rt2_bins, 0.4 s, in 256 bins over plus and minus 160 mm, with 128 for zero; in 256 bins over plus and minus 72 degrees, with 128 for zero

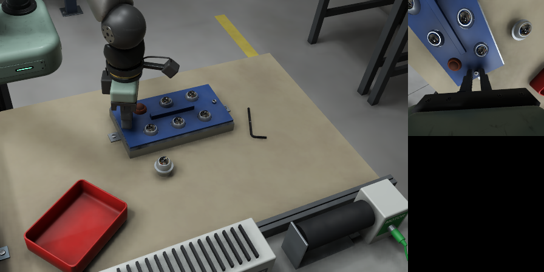R 459 272 46, 0 0 -100, 92 -40 0, 16. Camera 1154 51 751, -60 36 -71, 42 90 9

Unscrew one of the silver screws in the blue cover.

0 128 128 128 128 128 105 218
